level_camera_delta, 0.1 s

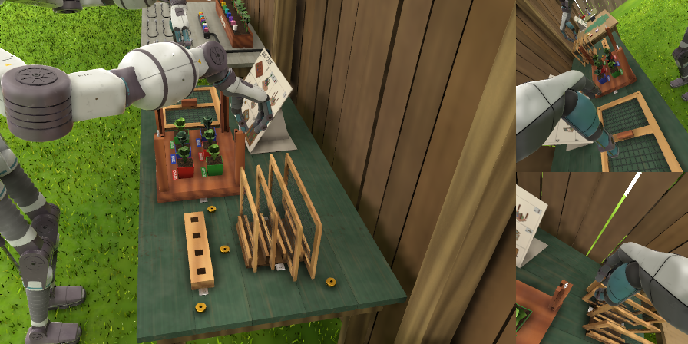R 1 646 1145, 4 100 2, 98 -5 20, 15, tips 22 41 153, 34 76 154, 9 76 155. L -301 662 1808, 1 100 0, -36 0 93, 119, tips 22 14 152, 30 -130 154, 6 -130 154. Base. Camera 939, 2 58 82, 100 -3 0

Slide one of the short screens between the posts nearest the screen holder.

R513513448500501499499t500499500i500499500m500500500 L500501500500500500500 B500500500
